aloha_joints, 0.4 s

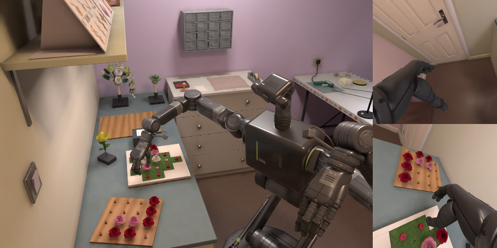R joints 58 98 -54 104 99 -47 -9, 442 -489 110, -1 0 -100, 97 25 -1, 53, tips 15 13 124, 23 81 125, 6 81 125, -10 40 66, -22 39 59. L joints 115 57 -48 99 82 -115 36, 453 330 420, 0 0 -100, -100 0 0, 96, tips 15 12 123, 21 -106 124, 4 -106 125, -13 -107 122, -28 -104 102. Torso joints 180. Base. Camera 1027 518 973, -58 -66 -48, -75 67 -3
[2.006, 0.999, -0.831, 1.736, 1.423, -2.009, 0.628, 1.00, 0.015, 0.012, 0.123, 0.021, -0.106, 0.124, 0.004, -0.106, 0.125, -0.013, -0.107, 0.122, -0.028, -0.104, 0.102, 1.011, 1.707, -0.939, 1.817, 1.730, -0.826, -0.151, 0.55, 0.015, 0.013, 0.124, 0.023, 0.081, 0.125, 0.006, 0.081, 0.125, -0.010, 0.040, 0.066, -0.022, 0.039, 0.059, 0.180, 0.000, 0.000, 0.000]

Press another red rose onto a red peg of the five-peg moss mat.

[2.006, 1.000, -0.831, 1.735, 1.423, -2.009, 0.628, 1.00, 0.015, 0.012, 0.123, 0.021, -0.106, 0.124, 0.004, -0.106, 0.125, -0.013, -0.107, 0.122, -0.028, -0.104, 0.102, 1.097, 1.330, -0.821, 1.713, 1.359, -1.073, 0.151, 0.55, 0.015, 0.013, 0.124, 0.023, 0.081, 0.125, 0.006, 0.082, 0.125, -0.010, 0.040, 0.066, -0.021, 0.039, 0.059, 0.180, 0.000, 0.000, 0.000]
